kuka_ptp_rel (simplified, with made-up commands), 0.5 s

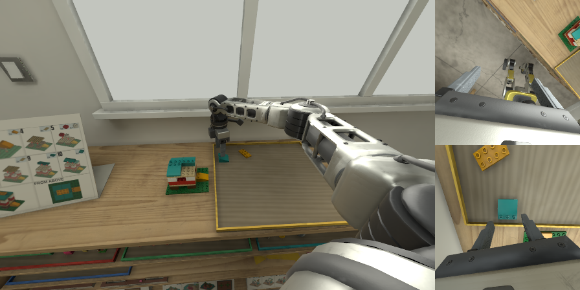R joints 84 45 -89 65 -95 87 -54, 548 -346 65, -1 -4 -100, -96 27 0, 58. L joints -12 141 44 101 144 -97 41, 338 221 397, 0 0 -100, 0 -100 0, 110. Torso joints 387. Base. Head -33 35. Camera 114 -48 458, 69 -45 -57, -54 -84 0

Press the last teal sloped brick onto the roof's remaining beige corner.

R: PTP_REL {A1 -1.09, A2 0.87, A3 1.08, A4 0.15, A5 0.90, A6 -1.37, A7 11.35}
